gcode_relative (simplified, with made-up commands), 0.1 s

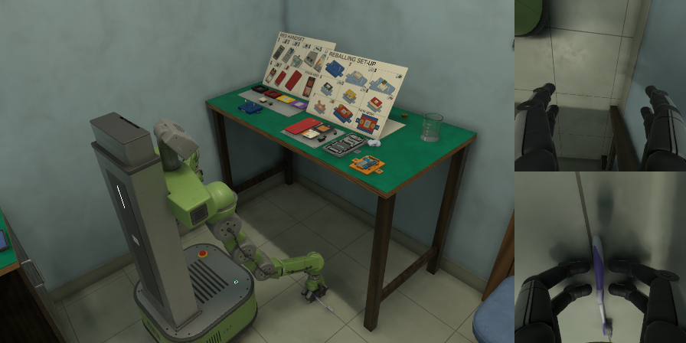R 480 -298 -4, 0 0 -100, 98 -21 0, 22, tips 18 -20 130, 18 18 130, -18 19 130, -18 -20 130. L 352 429 356, 0 0 -100, 1 100 0, 126, tips 18 74 147, 18 -74 147, -18 -74 147, -18 74 147. Base. Camera -503 -1120 1585, 54 65 -54, 73 -68 -8

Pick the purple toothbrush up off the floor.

T1 G91 G1 X0.0 Y0.0 Z0.0 A0.0 B0.0 C0.0 S22.5
T2 G91 G1 X0.0 Y0.3 Z-0.3
